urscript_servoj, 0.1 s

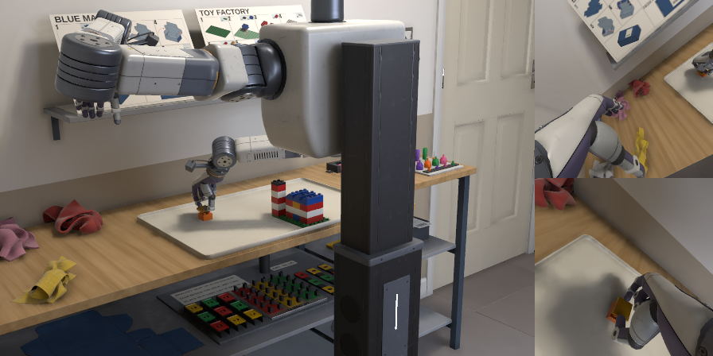R joints 44 9 -69 72 11 -66 65, 605 10 31, 0 1 -100, 100 0 0, 16, tips 17 25 107, 17 67 108, 6 45 63, -10 43 56, -22 42 51. L joints 67 106 -51 137 85 -66 37, 380 380 397, 0 0 -100, -100 0 0, 96, tips 15 12 123, 21 -106 124, 4 -106 125, -13 -107 122, -28 -104 102. Torso joints 785. Base. Camera -1052 956 658, 78 -56 -27, -59 -81 -3
servoj([0.7730, 0.1632, -1.2036, 1.2542, 0.1992, -1.1497, 1.1273]) # right
rq_move(213) # right
set_thumb([0.017, 0.025, 0.107]) # right
set_index([0.017, 0.067, 0.108]) # right
set_middle([0.006, 0.045, 0.063]) # right
set_ring([-0.010, 0.043, 0.056]) # right
set_little([-0.022, 0.042, 0.051]) # right
servoj([1.1661, 1.8553, -0.8853, 2.3890, 1.4890, -1.1563, 0.6487]) # left
rq_move(0) # left
set_thumb([0.015, 0.012, 0.123]) # left
set_index([0.021, -0.106, 0.124]) # left
set_middle([0.004, -0.106, 0.125]) # left
set_ring([-0.013, -0.107, 0.122]) # left
set_little([-0.028, -0.104, 0.102]) # left
set_torso([0.785])
set_base([0.000, 0.000, 0.0000])

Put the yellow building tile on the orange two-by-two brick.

servoj([0.7714, 0.1736, -1.1778, 1.2426, 0.2654, -1.1228, 1.0968]) # right
rq_move(253) # right
set_thumb([0.017, 0.031, 0.105]) # right
set_index([0.018, 0.059, 0.106]) # right
set_middle([0.006, 0.045, 0.062]) # right
set_little([-0.021, 0.041, 0.051]) # right
servoj([1.1661, 1.8542, -0.8842, 2.3896, 1.4884, -1.1580, 0.6502]) # left
